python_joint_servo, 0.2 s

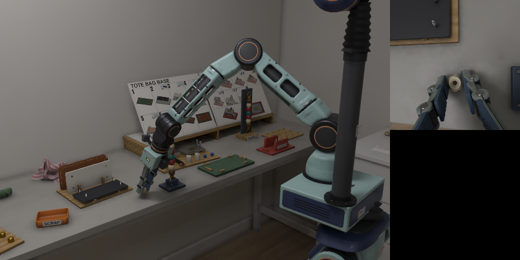R joints -13 46 31 97 -66 33 -104, 569 328 39, 42 9 -90, 18 -98 -1, 24. Torso joints 329. Base. Camera -505 1171 677, 66 -69 -30, -72 -69 -1
arm.servo_j([-0.232, 0.794, 0.541, 1.702, -1.152, 0.576, -1.810])
arm.gripper.move(0.024)
torso.move(0.329)
base.move(0.000, 0.000, 0.000)

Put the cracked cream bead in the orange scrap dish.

arm.servo_j([-0.199, 0.752, 0.589, 1.698, -1.089, 0.621, -1.876])
arm.gripper.move(0.020)
